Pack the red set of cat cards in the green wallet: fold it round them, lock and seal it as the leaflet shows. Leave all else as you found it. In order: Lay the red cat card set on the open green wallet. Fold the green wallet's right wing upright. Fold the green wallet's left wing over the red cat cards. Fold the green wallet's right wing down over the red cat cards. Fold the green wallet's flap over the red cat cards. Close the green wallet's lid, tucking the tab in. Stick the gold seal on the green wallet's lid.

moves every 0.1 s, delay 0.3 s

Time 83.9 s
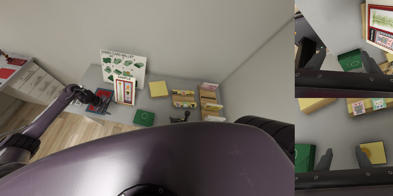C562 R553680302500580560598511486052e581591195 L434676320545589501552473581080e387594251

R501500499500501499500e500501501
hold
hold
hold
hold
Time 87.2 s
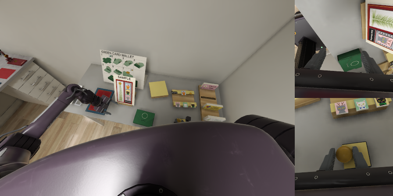C562 R557686301507577563599500489039e594593207 L434676320545589501552473581080e388594251

R458494505498483500500e508510526
R457496505498483501500
R456498504499483501500
R456500504500483501500
R457501505501483501500e495516524
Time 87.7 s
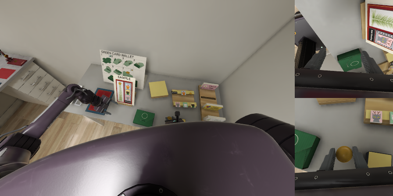C562 R535681304488580559598500520038e602597221 L434676320545589501552473581080e387594250

R458503505501483501500e496515529
R458506506501483502500e495515533
R459509505501483502500e492515532
R463515503502483502500e491513532
R469519502503485502500e490511528
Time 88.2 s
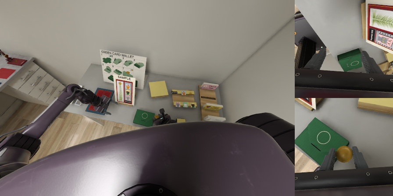C562 R511682307469579553586500551038e598605235 L434676320545589501552473581080e388594250

R483513501502491501500
hold
R501500498
hold
hold
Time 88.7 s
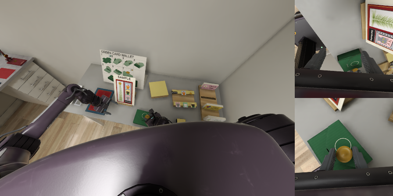C562 R498689309457577547574500568038e595610245 L435676320545589501552473581080e388594250

hold
R490506510
R481512518e481512522
R486510513e487507521
R497506504e495502508
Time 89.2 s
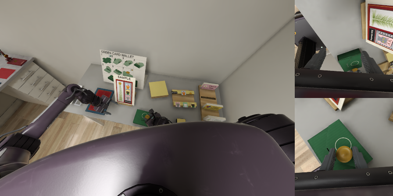C562 R496690311457576548574500568038e592611246 L434676320545589501552473581080e387594250

R501504498e498501501
R502503498e498501500
R501502499
R500501500500500500510
R500501500500500500508
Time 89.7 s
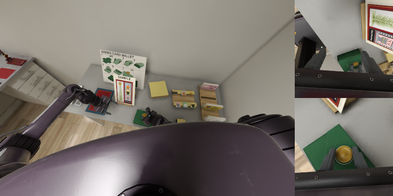C562 R492695314457577547574500568038e589614251 L435676320545589501552473581080e388594250

hold
hold
R502499499
R501496499
R500493499500500500460
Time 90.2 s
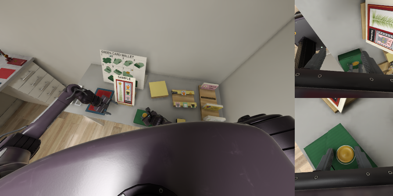C562 R492695314457577548574500568048e589614251 L435676320545589501552473581080e388594250

R500495500500500500460
R500499500500500500468
R500502500
R500505499
R500506499
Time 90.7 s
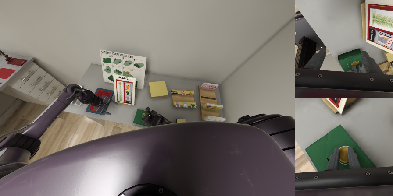C562 R492694314457577547574500568004e589613251 L435676320545589501552473581080e388594250

R501506499
R501507498
hold
hold
hold
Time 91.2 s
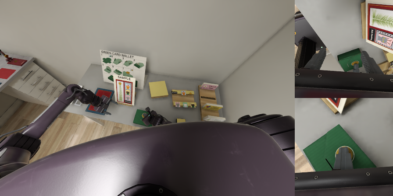C562 R492695315456576548574500567000e588614252 L434676320545589501552473581080e387594251

hold
R501499499
R502490498499499499540
R507475493
R515465485500501500540
R520463481500501501540e527481490
R521464479500500501540
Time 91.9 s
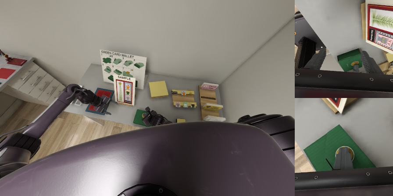C562 R493692314457577547573500568000e592612251 L435676320545589501552473581080e388594250

R522466479500501500540
R522469479500501500540
R522479478500500500531
R522489479
R514495486501501500500
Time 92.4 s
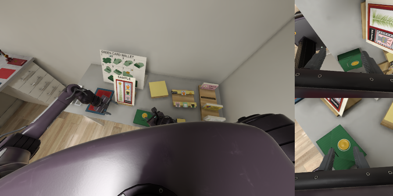C562 R503672304457577547574500567057e608599247 L434676320545589501552473581080e387594250

hold
R500500499500500500500
hold
hold
hold
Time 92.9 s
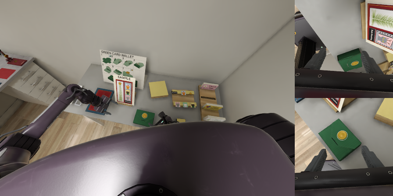C562 R510667297457576548575500566080e613592246 L434676320545589501552473581080e387594250

hold
hold
hold
hold
hold
